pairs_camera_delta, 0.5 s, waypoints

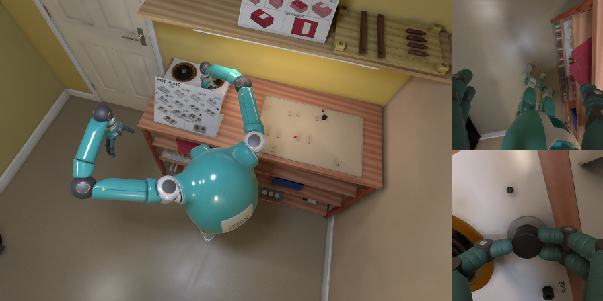R -122 -383 1743, -1 43 90, -55 75 -36, 26, tips 0 -24 129, 12 19 129, -12 19 130. L -506 -41 1267, -3 46 89, 51 -75 41, 126, tips 0 75 145, 12 -74 147, -12 -74 147. Base. Camera 2313, 3 -46 -89

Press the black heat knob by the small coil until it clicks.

R: position x=+0 y=+11 z=+20 rotation rx=-0.3 ry=+0.3 rz=-0.3 grip=-15 thumb thumb_x=+0 thumb_y=+20 thumb_z=-11 index index_x=+0 index_y=-16 index_z=-7 middle middle_x=+0 middle_y=-17 middle_z=-8 | L: position x=+0 y=-2 z=+1 | base forward=+0 left=+0 turn_left=+0.0
